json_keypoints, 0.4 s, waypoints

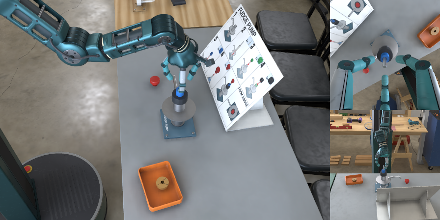R 585 -188 1030, 0 0 -100, -99 -16 0, 57, tips 0 -36 152, 33 19 152, -32 19 152. Base. Camera 231 -889 1817, 25 59 -77, 93 -37 2
{"arm": {"points": [585.0, -187.3, 1150.0, 623.4, -181.4, 1030.1, 547.0, -193.7, 1030.0], "thumb": [0.0, -36.0, 152.1], "index": [32.5, 18.8, 152.1], "middle": [-32.4, 18.7, 152.0]}, "base": [0.0, 0.0, 0.000]}

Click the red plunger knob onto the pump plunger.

{"arm": {"points": [584.7, -142.0, 1173.3, 623.1, -133.6, 1053.5, 547.5, -150.9, 1053.1], "thumb": [0.0, -36.8, 152.3], "index": [32.3, 18.6, 152.9], "middle": [-32.2, 18.5, 152.8]}}
